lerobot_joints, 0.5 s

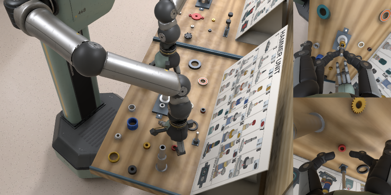R joints 95 8 -124 62 -63 20 -3, 639 -100 828, -1 0 -100, -87 50 1, 33, tips 0 -26 129, 23 103 129, 0 25 131, -23 103 129. L joints 111 17 -112 110 -69 14 41, 466 46 945, 0 -1 -100, 77 64 0, 6, tips 0 11 145, 23 -82 144, 0 -12 146, -23 -82 144. Torso joints 719. Camera 1014 -663 1945, -42 46 -78, 74 67 0
{"right_j1.pos": 95.4, "right_j2.pos": 7.6, "right_j3.pos": -123.9, "right_j4.pos": 61.8, "right_j5.pos": -62.5, "right_j6.pos": 20.0, "right_j7.pos": -2.5, "right_grip.pos": 26, "right_thumb_x.pos": 0.0, "right_thumb_y.pos": -26.3, "right_thumb_z.pos": 129.0, "right_index_x.pos": 23.0, "right_index_y.pos": 102.8, "right_index_z.pos": 128.7, "right_middle_x.pos": 0.0, "right_middle_y.pos": 24.5, "right_middle_z.pos": 130.8, "right_ring_x.pos": -23.0, "right_ring_y.pos": 102.8, "right_ring_z.pos": 128.7, "left_j1.pos": 111.2, "left_j2.pos": 17.4, "left_j3.pos": -111.8, "left_j4.pos": 109.8, "left_j5.pos": -68.6, "left_j6.pos": 13.6, "left_j7.pos": 41.0, "left_grip.pos": 4, "left_thumb_x.pos": 0.0, "left_thumb_y.pos": 10.9, "left_thumb_z.pos": 144.6, "left_index_x.pos": 23.0, "left_index_y.pos": -81.6, "left_index_z.pos": 143.9, "left_middle_x.pos": 0.0, "left_middle_y.pos": -12.4, "left_middle_z.pos": 146.0, "left_ring_x.pos": -23.0, "left_ring_y.pos": -81.6, "left_ring_z.pos": 143.9, "t1.pos": 718.7}

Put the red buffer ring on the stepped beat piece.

{"right_j1.pos": 93.8, "right_j2.pos": 7.2, "right_j3.pos": -124.4, "right_j4.pos": 60.4, "right_j5.pos": -61.5, "right_j6.pos": 19.5, "right_j7.pos": -3.0, "right_grip.pos": 26, "right_thumb_x.pos": 0.0, "right_thumb_y.pos": -26.0, "right_thumb_z.pos": 129.4, "right_index_x.pos": 23.0, "right_index_y.pos": 101.9, "right_index_z.pos": 128.7, "right_middle_x.pos": 0.0, "right_middle_y.pos": 25.0, "right_middle_z.pos": 130.5, "right_ring_x.pos": -23.0, "right_ring_y.pos": 101.9, "right_ring_z.pos": 128.7, "left_j1.pos": 109.3, "left_j2.pos": 18.9, "left_j3.pos": -112.4, "left_j4.pos": 108.9, "left_j5.pos": -66.9, "left_j6.pos": 13.0, "left_j7.pos": 38.9, "left_grip.pos": 0, "left_thumb_x.pos": 0.0, "left_thumb_y.pos": 2.2, "left_thumb_z.pos": 141.2, "left_index_x.pos": 23.0, "left_index_y.pos": -81.2, "left_index_z.pos": 144.1, "left_middle_x.pos": 0.0, "left_middle_y.pos": 2.0, "left_middle_z.pos": 139.8, "left_ring_x.pos": -23.0, "left_ring_y.pos": -81.2, "left_ring_z.pos": 144.1, "t1.pos": 718.7}
